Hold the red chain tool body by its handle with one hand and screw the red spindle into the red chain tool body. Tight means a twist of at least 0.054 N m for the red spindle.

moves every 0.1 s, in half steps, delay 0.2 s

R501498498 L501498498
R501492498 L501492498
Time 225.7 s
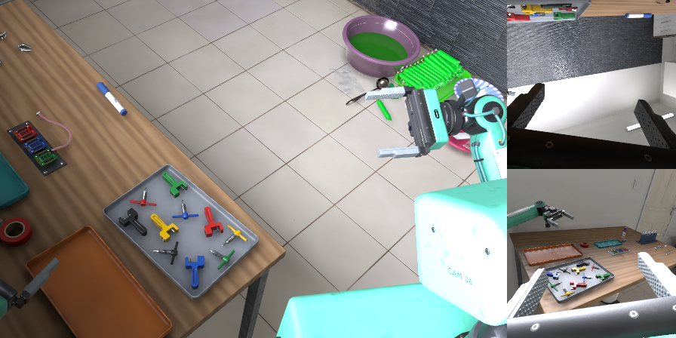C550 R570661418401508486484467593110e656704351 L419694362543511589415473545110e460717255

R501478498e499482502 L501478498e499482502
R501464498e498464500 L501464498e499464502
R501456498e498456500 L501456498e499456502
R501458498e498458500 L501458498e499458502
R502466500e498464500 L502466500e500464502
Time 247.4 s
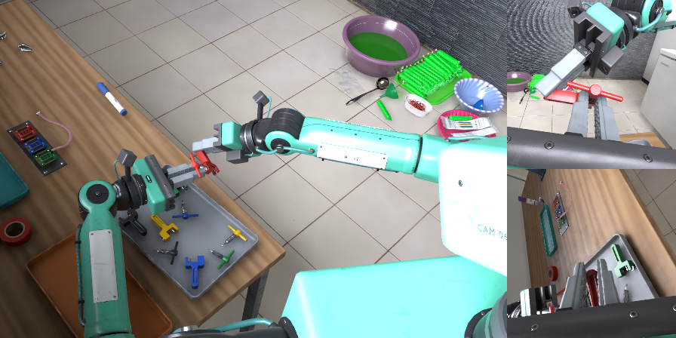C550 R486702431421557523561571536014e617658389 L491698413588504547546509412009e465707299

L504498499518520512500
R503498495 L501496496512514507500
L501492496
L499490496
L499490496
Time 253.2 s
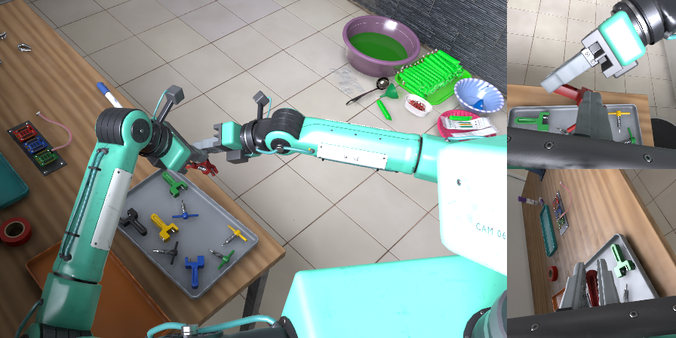C550 R486702431421557522561571535014e618658389 L493691411561570538560491420000e443694307

L470538481
L461532502
L462520522
L468506537
L485488545
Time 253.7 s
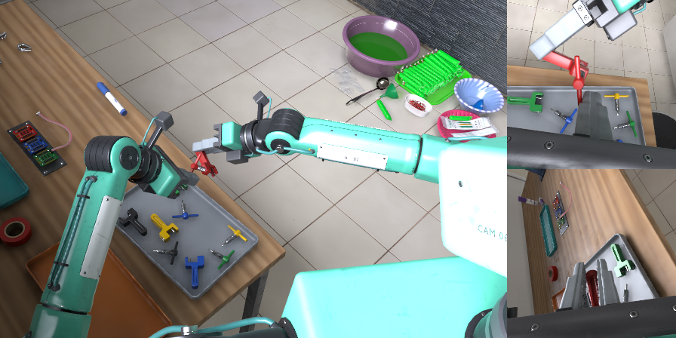C550 R486702431421557523561571535014e617658389 L486700406561570538560491420000e441694300

L503474545
L520464532
L533460516
L542464495
L543474475
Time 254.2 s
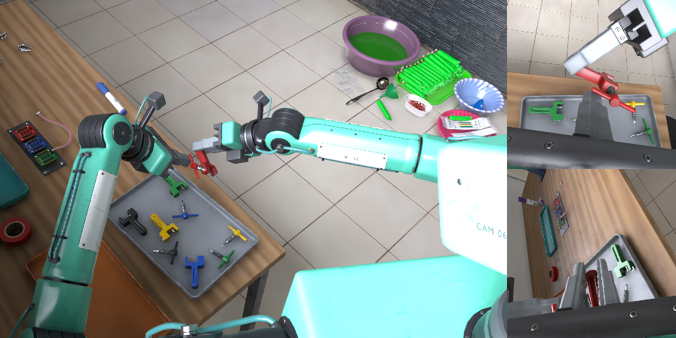C550 R486702431421557522561571535014e618658389 L485695417561570537560491420000e442691312

L533492459
L521508451
L503524454e501518454
L486532462
L472536480
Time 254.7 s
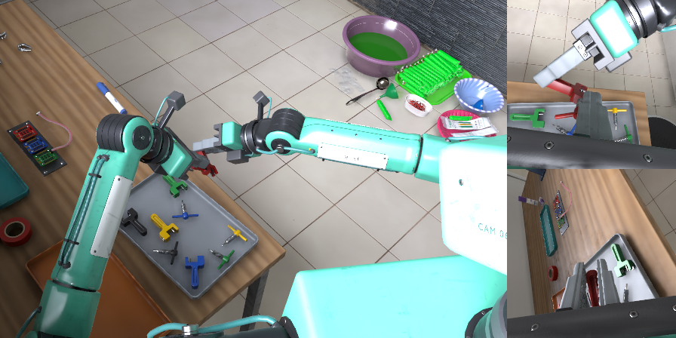C550 R486702430421557522561571535014e618658389 L493693409560570538560492420000e442694304

L461534500
L462522520
L468506537
L485488545
L501474545
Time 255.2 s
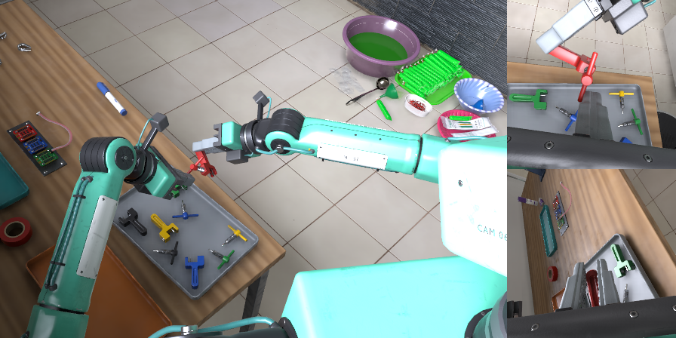C550 R486702431421557523561571535014e617658389 L484701408561570538560491420000e440694302

L519464534
L533458516
L542464494
L542474479
L527486483
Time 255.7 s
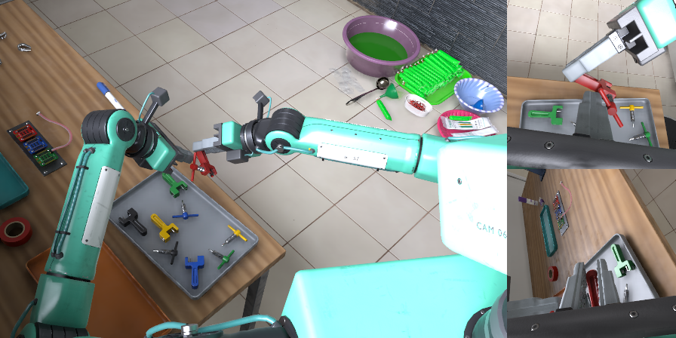C550 R486702430421557522561571535014e618658389 L487693417561570538559491420000e442691312

L511494493502500500500
hold
hold
L510504475
L514512451
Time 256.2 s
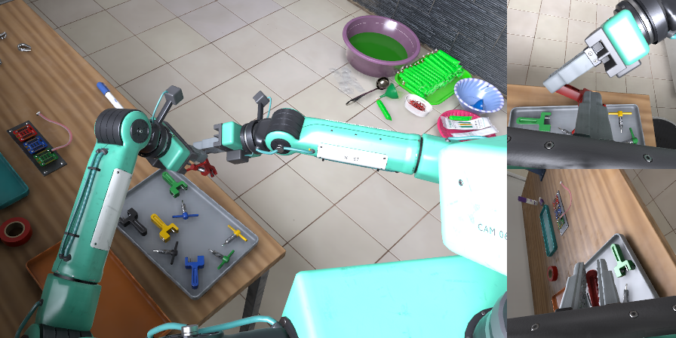C550 R486702431421557523561571535014e618658389 L491691415561570538560492420000e443692311

L501524448e499516455
L484534461498500500500
L469538483498500500500
L458532505
L461518524
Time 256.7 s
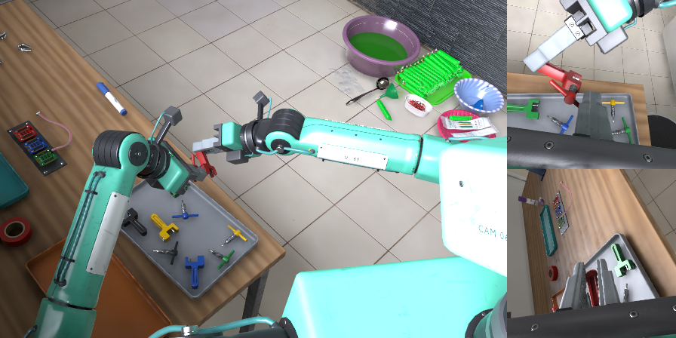C550 R486702430421557523561571535014e617658389 L490698405560570538560492420000e441695299

L471502540
L489484546
L507470544
L524462529
L538460511
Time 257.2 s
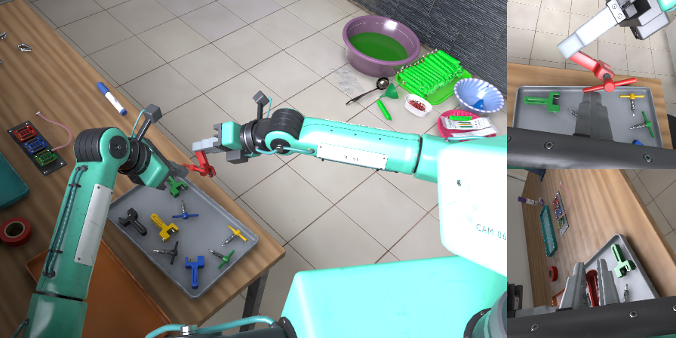C550 R486702431421557523561571535014e618658389 L482700414561570538560491420000e441692308

L544468487
L542480469
L530498455
L514516449e502518458
L493530454e498516453
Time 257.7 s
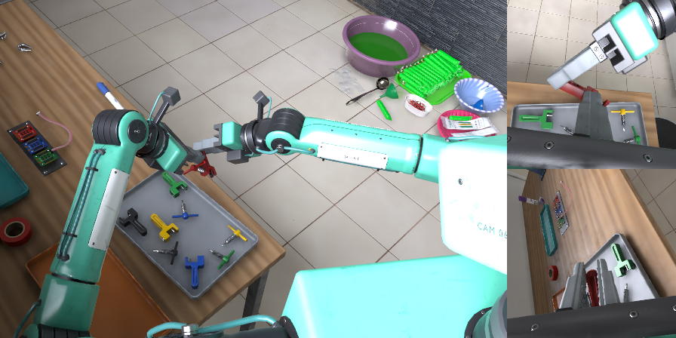C550 R486702430421557522561571536014e618658389 L492692413560570538560492420000e442693308

L476536469
L463536493
L458528515
L465512532
L476494545
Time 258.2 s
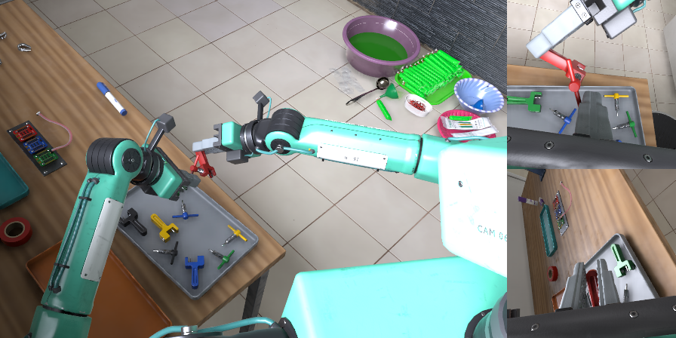C550 R486702430421557523561571535014e617658389 L486701406561570538560492420000e440695299

L497478546
L516466537
L532458521
L540460504
L528476495
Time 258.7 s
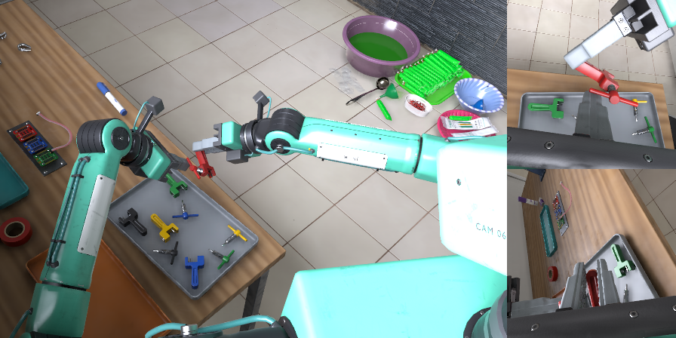C550 R486702431421557522561571535014e618658389 L484697417560570538560491420000e442691310

hold
L492496494
L482494492
L480490486
L487488481
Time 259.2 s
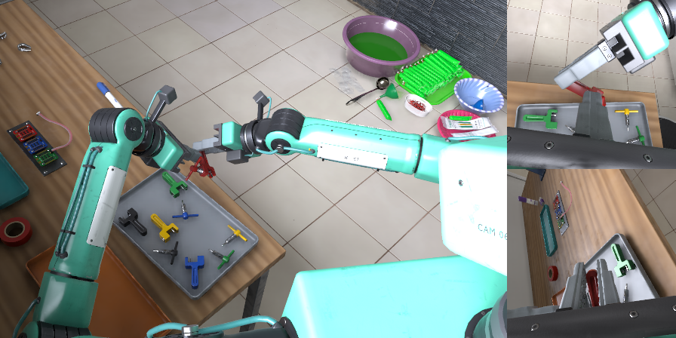C550 R486702430421557522561571535014e618658389 L487693416560570538560491420000e441691311

L496494474
L501504471500500500538
L502508475
L502506483
L502504491e505506497
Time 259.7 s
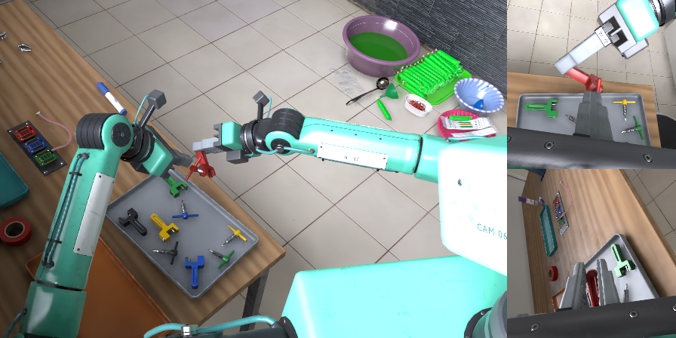C550 R486702430421557522561571535014e618658389 L484693410560570538560492420010e439691305

L501500496e507504502
hold
hold
hold
hold
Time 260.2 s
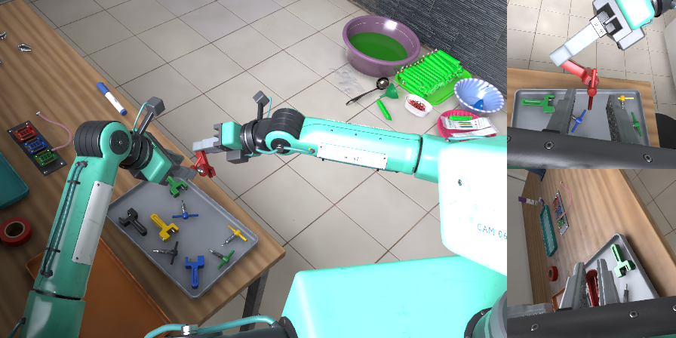C550 R486702430421557522561571535014e618658389 L484694409560570538560492420038e439692304

L506502500498496499492
L509506504495494497486
L514510505497494497500
L516512506498496499500
L514510505
L509504504
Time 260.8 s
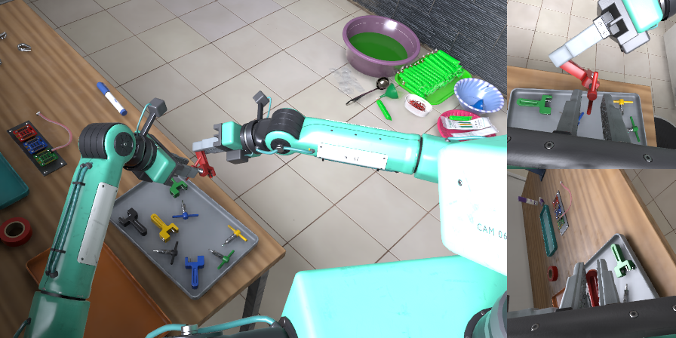C550 R486702430421557522561571535014e618658389 L486696410560570538563488423024e441694304

hold
hold
L501498498
hold
L501498498500500500476
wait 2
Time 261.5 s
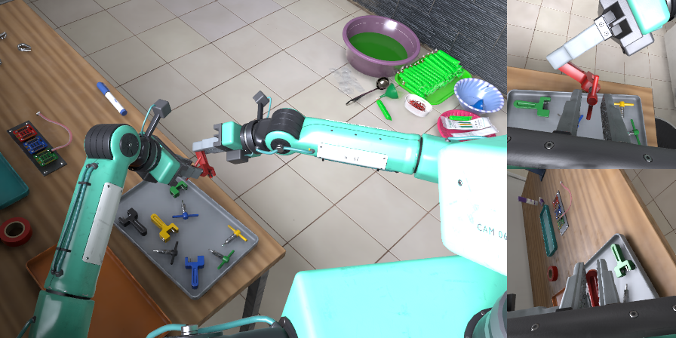C550 R486702430421557522561571535014e618658389 L487697411560570538563488423022e442694305

hold
L504498499505504503500
L502498500520524514500
L501498498537544526500
L501498498547554529500
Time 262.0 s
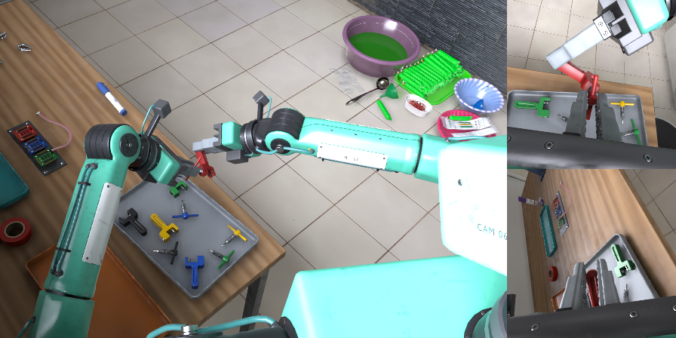C550 R486702431421557522561571536014e618658389 L487697411560570538560492421011e441693305

L501498498549556531500
L502496500547556531500
L502498500547556531500
L501498498547556531500e488490503
L501498498547556531500
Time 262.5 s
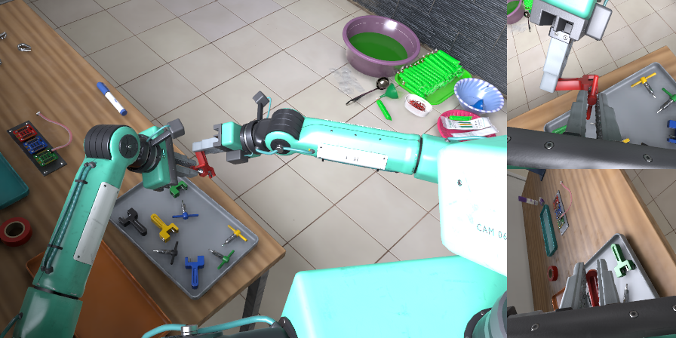C550 R486702430421557522561571535014e618658389 L487697411560570538509542410011e435689304

L501498498547556531500
L501498498547556531500
L501498498547556531500
L501498498545554530500
L501498496533540523500
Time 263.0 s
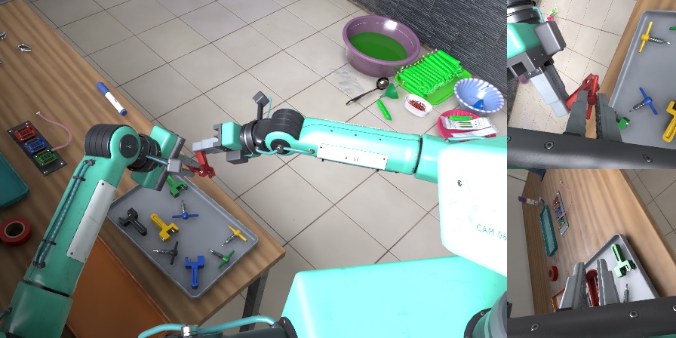C550 R486702430421557523561571535014e618658389 L487697411560570539452571448011e431685304

L501498496520524515500
L503498497515518511500
L503498497515518509500
L501496498515518511500
L501496498515518511500
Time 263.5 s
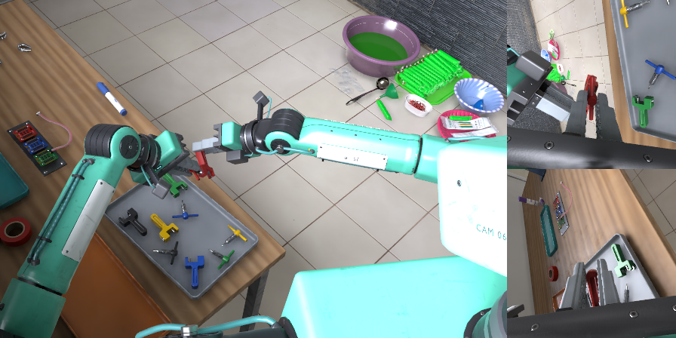C550 R486702430421557523561571535014e618658389 L487697411560570539430569484011e429683304

L501496498515518511500
L501498498515518511500
L501498498515518511500
L501498498515518509500
L501496498515518509500
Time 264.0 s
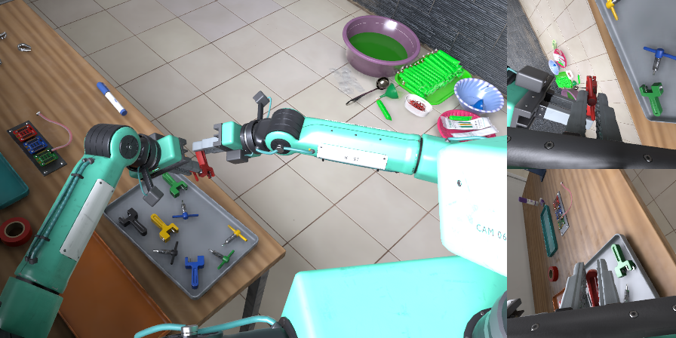C550 R486702430421557523561571535014e618658389 L487697411560570539423563507011e428682304

L504496499515518511500e505502505
R503496497500500500500 L501498498500500500500e503500503
hold
hold
R501498498
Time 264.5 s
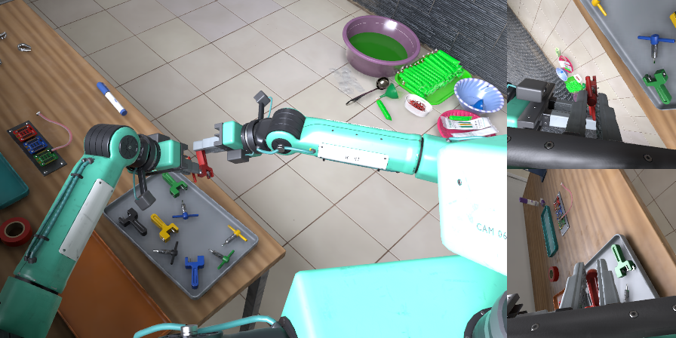C550 R486702430421557523561571535014e618658389 L487698411561570538421559517011e427682303

L504496499
hold
L504496499502504501500
L501496498507508504500
L503496497509508504500
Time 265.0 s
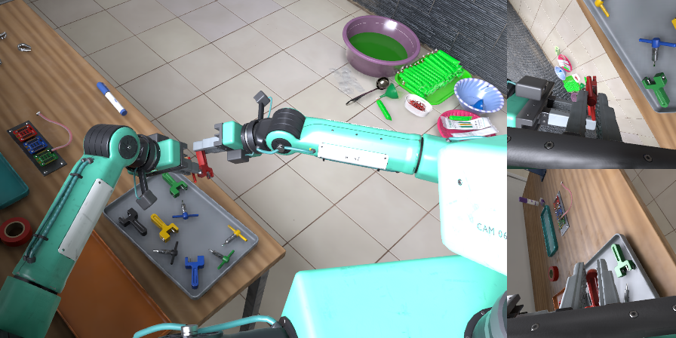C550 R486702431421556523561571535014e618658389 L487698411560570538421559518011e428682304

hold
L504496499
hold
L504496499500502502515
hold
L501498498
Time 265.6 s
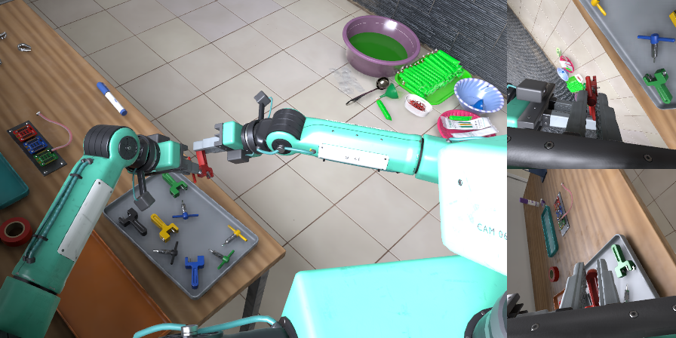C550 R486702431421556523561571535014e618658389 L487698411560570538420557522011e427681304

hold
hold
L494486491
L480472485
L464454478492488494500
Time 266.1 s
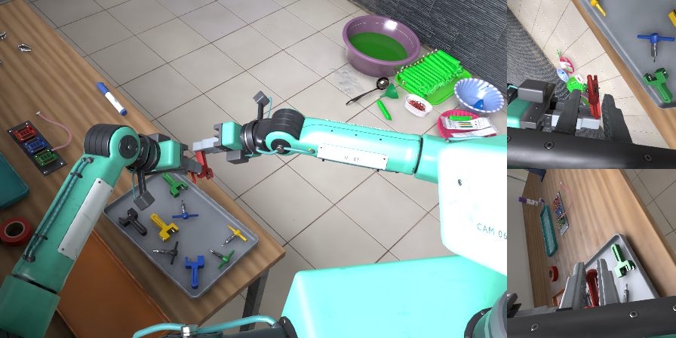C550 R486702430421557523561571535014e618658389 L487697411560570538420556523026e427681303

L450440475478472485517
R505502486502502491500 L443434477470464479500
R507510471505504478500 L440432482467462477533
R510524458509504463500 L450442488470468481500
R514536449510506450500 L464458495480476486500
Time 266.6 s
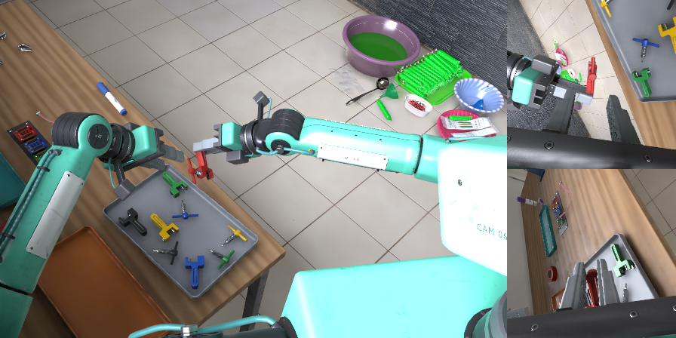C550 R486703429424560524565567536014e617657389 L474683406560570539426567495053e419673298

R518546448510506442500 L481478499488486493500
R519552452509506440500e420468504
R519560460508506440500
R519564470506504441500
R515558480503502456500
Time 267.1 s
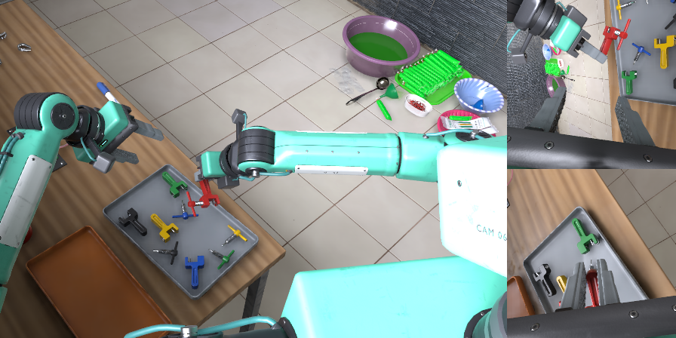C550 R490715417462586535590525536014e600651389 L466676405561570538434571475060e417670298

R509548487501502479500
R507530494
R503510497
hold
hold
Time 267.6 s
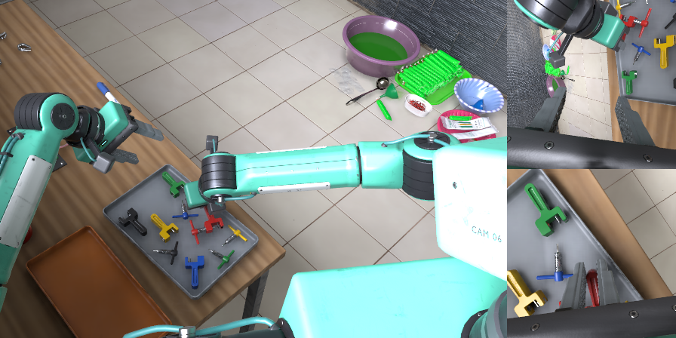C550 R492728413487592537594500534014e590653386 L467676405560570538434571475060e417670299

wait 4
R502496500
hold
hold
hold
R503500497498500499500
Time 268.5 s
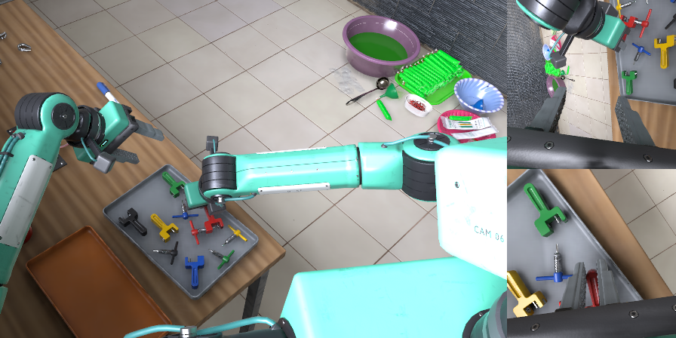C550 R492729413486592537594500534014e590653386 L467676405561570538434571475060e417670298

R503506497493500498500
R503508497491500496500
R503508495491500496500
R503506495491500498500
R503506495491500498500
R503506495493500498500
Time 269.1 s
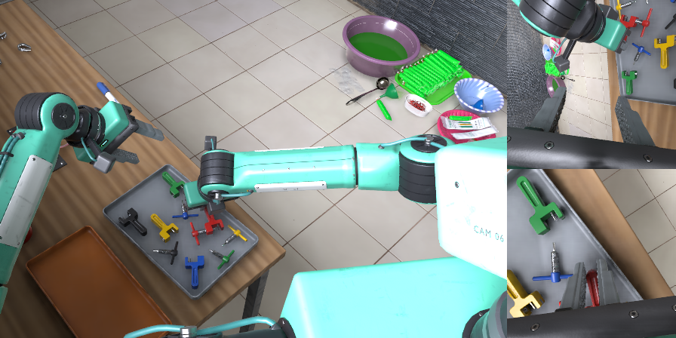C550 R492731413489594531594499534014e588654384 L467676405561570538434571475060e417670299

R503506497
R504506499
R504506499
R501506498
R501506498
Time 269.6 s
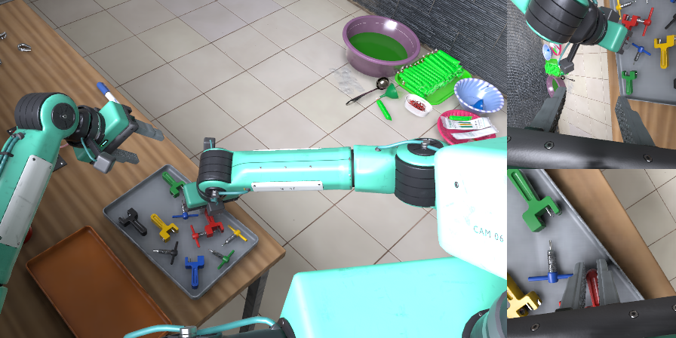C550 R493734413490596527594499534014e587656384 L467676405561570538434571475060e417670298

R501496498
hold
hold
R504498499
hold
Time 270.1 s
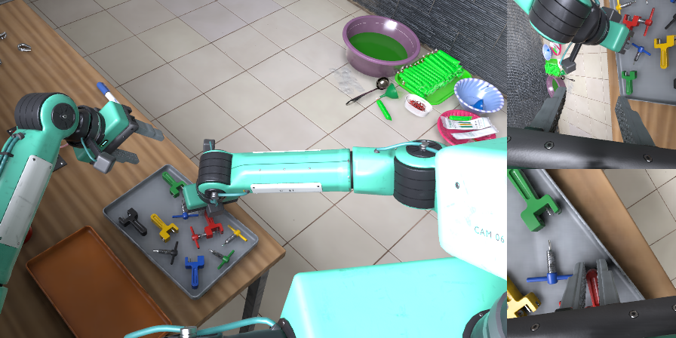C550 R492734413490596528594499534014e587656383 L466676405561570538434571475060e417670298

hold
R502496500500500500510
R502498500500500500504
hold
R503486495
R505466495
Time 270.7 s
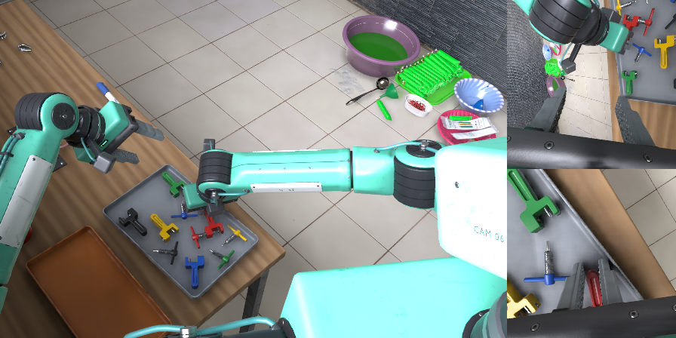C550 R492734413491596528594499534018e587656383 L467676405561570538434571475060e417670299

R506446490
R508430482500500500526
R511424470
R515428461500500500540
R515442461500500500526
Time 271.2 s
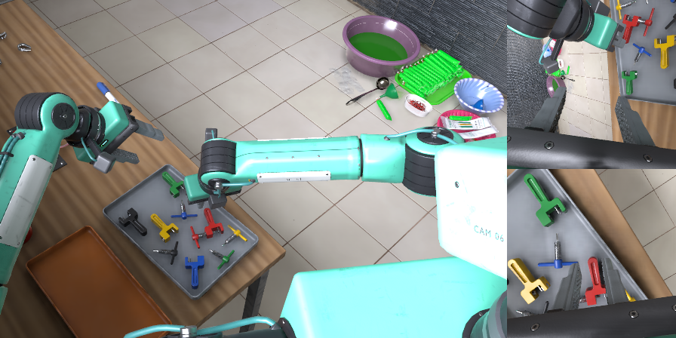C550 R494720409490596528594499534044e591649388 L467676405561570538434571475060e417670298

R512460468
R509478479
R504490491
hold
hold
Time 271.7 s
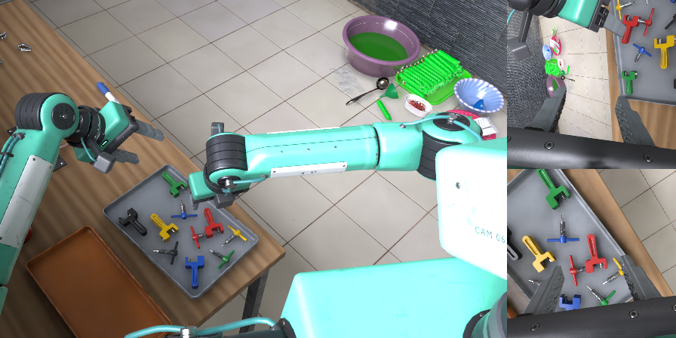C550 R496710402490596528594499534070e594645390 L467676405561570538434571475060e417670298

hold
hold
hold
hold
hold
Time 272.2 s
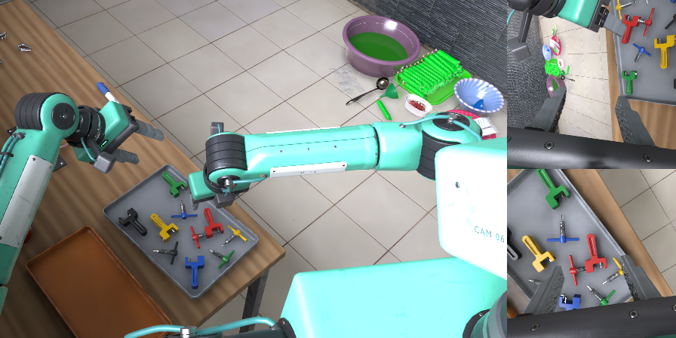C550 R496710402491596528594499534070e594645390 L467676405561570538434571475060e417670299

hold
hold
hold
hold
hold
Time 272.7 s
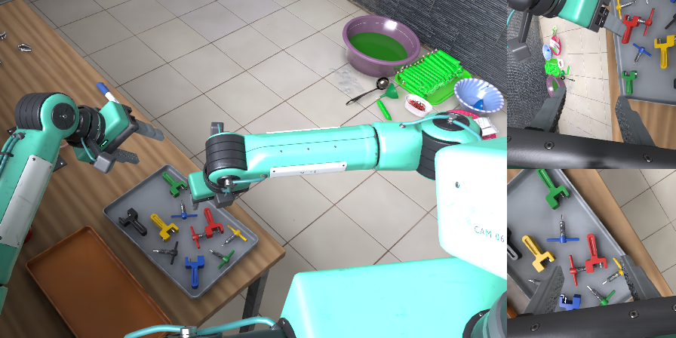C550 R496711402491596528594499534070e594645390 L467676405561570538434571475060e417670299

done
